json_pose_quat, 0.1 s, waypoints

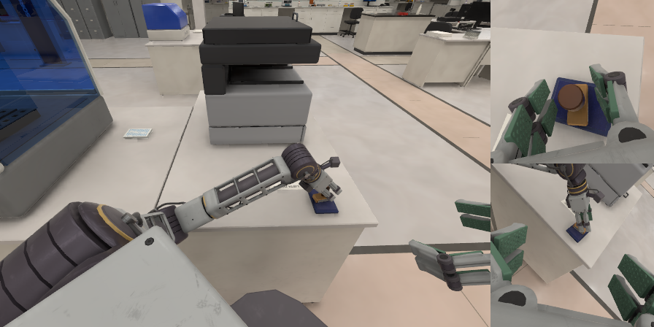R 460 -39 272, 35 73 -59, 94 -27 22, 112. L 644 206 72, 64 -21 -74, -31 -95 0, 57. Camera 88 59 589, 56 53 -63, 69 -73 0
{"right": {"position": [0.460, -0.039, 0.272], "rotation": [0.187, -0.683, -0.572, -0.413], "gripper": 0.112}, "left": {"position": [0.644, 0.206, 0.072], "rotation": [0.058, 0.922, -0.143, 0.355], "gripper": 0.057}}

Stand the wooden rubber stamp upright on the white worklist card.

{"right": {"position": [0.460, -0.038, 0.272], "rotation": [0.187, -0.683, -0.573, -0.413]}, "left": {"position": [0.644, 0.206, 0.073], "gripper": 0.072}}
